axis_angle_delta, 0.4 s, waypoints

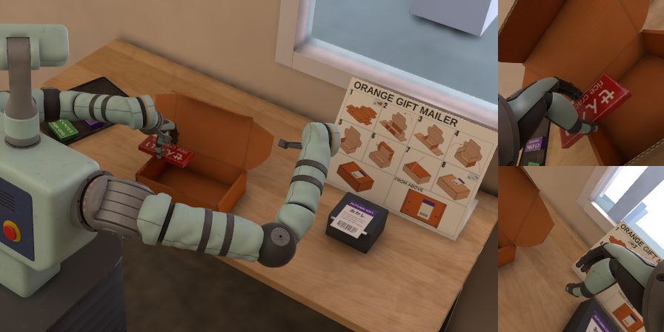R 584 -374 186, 2 18 -98, 96 28 7, 35, tips 12 16 104, 17 63 105, 3 63 106. L 476 -20 124, -1 1 -100, -99 -10 1, 51, tips 12 -7 105, 18 -70 105, 4 -71 105. Base. Camera -668 -924 1323, 66 37 -65, 54 -84 6

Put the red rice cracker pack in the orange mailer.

right position: 0.0 0.1 0.0; gripper: 3.5; thumb: 0.0 0.0 0.0; index: 0.0 0.0 0.0; middle: 0.0 0.0 0.0
left position: 0.4 -8.1 -3.0; rotation: -0.83 -0.42 -0.36 0.5; gripper: 3.6; thumb: 0.3 -3.6 -0.9; index: -0.1 2.5 -0.5; middle: 0.0 1.3 -0.2
base: 0.0 0.1 0.0
